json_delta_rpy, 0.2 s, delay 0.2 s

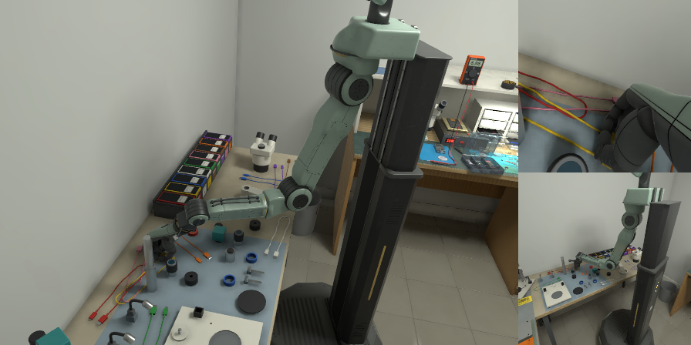R 674 105 757, 9 14 -99, 85 -53 0, 0, tips 23 45 128, 25 63 131, 8 53 84, -13 49 75. Base. Camera 472 1134 1745, -10 -85 -52, -99 8 6

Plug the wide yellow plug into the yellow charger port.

{"arm": {"position": {"x": -1.3, "y": -2.7, "z": 22.3}, "ring": {"ring_x": 0.0, "ring_y": 0.5, "ring_z": -0.9}}}
